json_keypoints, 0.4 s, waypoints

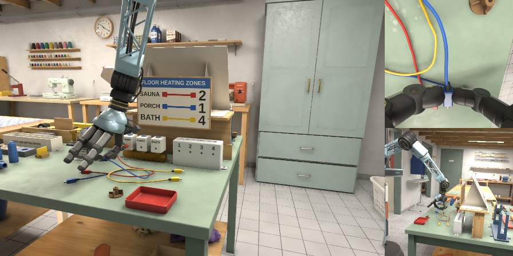R 653 232 73, -26 18 -95, -96 -15 24, 7, tips 0 -17 157, 30 104 173, 0 13 160, -30 104 173. Camera 189 -426 334, 82 54 -20, 55 -84 1
{"arm": {"points": [685.1, 210.7, 186.3, 666.3, 234.5, 69.4, 640.5, 230.4, 75.8], "thumb": [0.0, -17.2, 156.9], "index": [30.3, 104.0, 172.9], "middle": [0.0, 12.9, 159.6], "ring": [-30.3, 103.9, 172.7]}}

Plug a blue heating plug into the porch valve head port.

{"arm": {"points": [763.4, 185.7, 191.3, 734.8, 235.7, 85.5, 719.9, 244.4, 95.6], "thumb": [0.0, -1.7, 147.4], "index": [30.3, 107.3, 170.9], "middle": [0.0, -14.1, 140.6], "ring": [-30.3, 100.8, 173.9]}}
